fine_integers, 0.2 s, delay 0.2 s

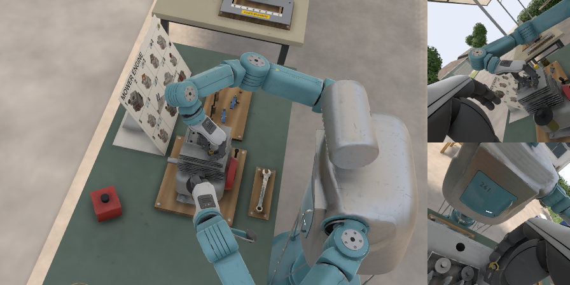R 483 -28 1018, 0 0 -100, -92 39 0, 12, tips 15 33 124, 21 61 125, 4 60 125. L 479 211 1127, 13 -32 -94, -35 87 -34, 82, tips 15 2 125, 21 -96 126, 4 -96 125. Base. Camera 459 779 2169, 1 -59 -81, -99 -14 9
48258,-2787,101841,-17298,26192,0,1245,1494,3314,12431,2121,6078,12517,421,6040,12538,47917,21125,112733,-5739,29750,-5249,8240,1496,175,12460,2067,-9560,12567,412,-9569,12550,0,0,0

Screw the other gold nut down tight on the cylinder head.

48233,-2758,101812,-13499,28347,-29,0,1551,3902,12275,2083,5655,12407,421,5553,12537,47914,21120,112746,-5740,29747,-5249,8239,1501,219,12484,2074,-9582,12566,406,-9622,12550,-1,2,0
